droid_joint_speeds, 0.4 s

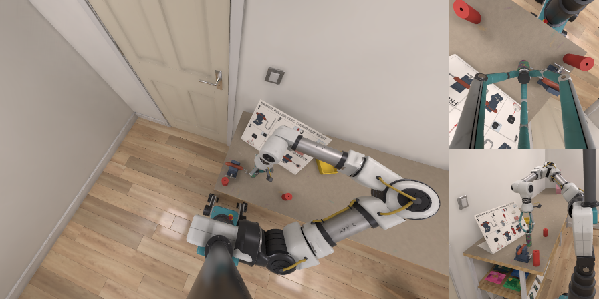R joints 138 43 -118 125 -65 76 167, 378 -107 151, 0 0 -100, 10 99 0, 25, tips 0 -19 200, 17 10 200, -16 9 200. Torso joints 247. Base. Camera 149 8 944, 35 10 -93, 26 -97 0

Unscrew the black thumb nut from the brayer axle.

[-0.03, 0.02, 0.04, 0.01, -0.03, 0.02, -0.45, 0.95, 0.000, 0.027, -0.008, -0.033, -0.018, -0.013, 0.031, -0.019, -0.013, 0.000, 0.000, 0.000, 0.000]
